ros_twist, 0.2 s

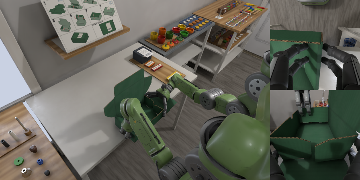R 504 -108 843, 0 97 -26, 100 0 0, 126, tips 18 -93 133, 18 85 138, -18 84 139, -18 -93 134. L 460 109 859, 8 -11 -99, 1 99 -11, 30, tips 18 23 146, 18 -23 145, -18 -22 145, -18 23 145. Base. Camera 114 461 1703, 47 -50 -72, -71 -71 3

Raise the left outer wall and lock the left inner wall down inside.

right_twist: {linear: {x: 0.000, y: 0.000, z: 0.000}, angular: {x: 0.00, y: 0.00, z: 0.00}}
right_gripper: {position: 0.126}
right_thumb: {thumb_x: 0.000, thumb_y: 0.000, thumb_z: 0.000}
right_index: {index_x: 0.000, index_y: -0.005, index_z: 0.001}
right_middle: {middle_x: 0.000, middle_y: 0.000, middle_z: 0.000}
right_ring: {ring_x: 0.000, ring_y: 0.000, ring_z: 0.000}
left_twist: {linear: {x: -0.005, y: -0.001, z: -0.002}, angular: {x: 0.02, y: 0.01, z: 0.01}}
left_gripper: {position: 0.044}
left_thumb: {thumb_x: 0.000, thumb_y: 0.008, thumb_z: -0.001}
left_index: {index_x: 0.000, index_y: -0.012, index_z: 0.003}
left_middle: {middle_x: 0.000, middle_y: -0.014, middle_z: 0.003}
left_ring: {ring_x: 0.000, ring_y: 0.015, ring_z: 0.003}
cmd_vel: {linear: {x: 0.000, y: 0.000}, angular: {z: 0.00}}
